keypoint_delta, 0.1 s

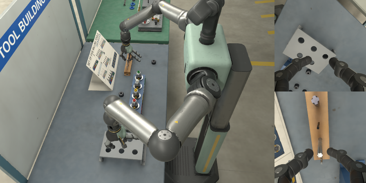R -137 1242 1428, -1 100 0, 99 1 -11, 25, tips 0 -22 145, 23 103 129, 0 20 146, -23 99 132. L -144 1031 557, -1 100 0, -90 -1 -44, 32, tips 0 26 145, 23 -103 129, 0 -24 146, -23 -102 129. Base. Camera 1346, -4 75 66, 100 5 0

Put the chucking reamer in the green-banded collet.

R501523501507500499492500501t500503499i500499501m500495499r500503497 L500500500496500498504500502t500500500i500500500m500500500 B500500500
